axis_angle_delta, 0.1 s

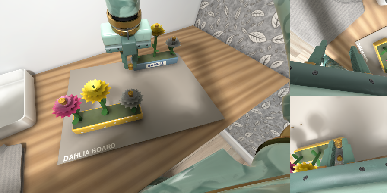R 492 -111 983, 17 -4 -99, -20 -98 1, 16. L 340 343 1031, 0 0 -100, 61 -79 0, 52. Base. Head -24 54. Camera 195 -30 1226, 54 -24 -81, -41 -91 0

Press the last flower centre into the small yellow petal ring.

right position: -1.8 4.5 2.3; rotation: 0.16 -0.09 0.98 1.8; gripper: 0.0
left position: 0.0 0.0 0.0; rotation: -0.97 -0.24 -0.04 0.1
base: 0.0 0.0 0.0
head: 0.2 -0.1
